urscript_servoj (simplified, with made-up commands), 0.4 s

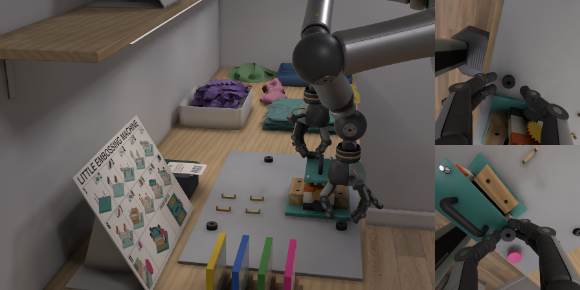R joints 99 16 -121 114 -61 -3 -139, 413 -65 135, -1 -1 -100, 81 -59 0, 22, tips 0 -19 145, 23 10 144, 0 20 147, -23 84 143. L joints 84 28 -125 125 -60 -26 15, 318 134 53, 1 0 -100, 97 23 0, 41, tips 0 31 145, 23 -27 147, 0 -27 146, -23 -98 133. Torso joints 876. Base. Camera 337 1568 765, 19 -92 -35, -98 -21 -1
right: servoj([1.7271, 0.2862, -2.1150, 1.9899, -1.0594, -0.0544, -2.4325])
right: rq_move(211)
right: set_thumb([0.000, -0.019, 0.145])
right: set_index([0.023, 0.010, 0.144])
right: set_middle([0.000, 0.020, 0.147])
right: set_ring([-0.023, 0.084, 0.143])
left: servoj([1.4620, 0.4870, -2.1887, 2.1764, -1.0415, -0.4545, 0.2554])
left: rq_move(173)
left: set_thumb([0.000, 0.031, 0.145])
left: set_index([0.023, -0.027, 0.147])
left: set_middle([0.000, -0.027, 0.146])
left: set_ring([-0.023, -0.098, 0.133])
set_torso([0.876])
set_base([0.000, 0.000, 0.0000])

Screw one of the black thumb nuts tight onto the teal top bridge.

right: servoj([1.6453, 0.3273, -2.0124, 1.9707, -1.1608, -0.0909, -1.5061])
right: rq_move(241)
right: set_thumb([0.000, -0.010, 0.141])
right: set_middle([0.000, 0.005, 0.141])
right: set_ring([-0.023, 0.089, 0.139])
left: servoj([1.4628, 0.4869, -2.1882, 2.1764, -1.0421, -0.4532, 0.2557])
left: rq_move(174)
left: set_thumb([0.000, 0.030, 0.145])
left: set_index([0.023, -0.028, 0.147])
left: set_middle([0.000, -0.028, 0.146])
left: set_ring([-0.023, -0.103, 0.128])
set_base([0.000, 0.000, 0.0001])
